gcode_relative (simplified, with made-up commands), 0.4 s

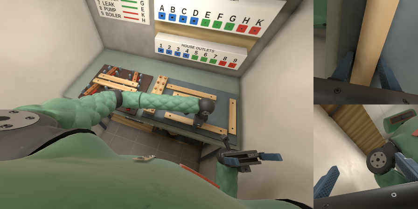R 270 -246 1220, -19 5 98, -39 91 -12, 110. L 504 -112 879, 0 0 -100, 100 0 0, 48. Base. Camera 122 21 1631, 50 16 -85, 31 -95 0

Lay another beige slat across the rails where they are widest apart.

T1 G91 G1 X0.3 Y-0.4 Z-0.1
T2 G91 G1 X0.6 Y0.1 Z-0.3
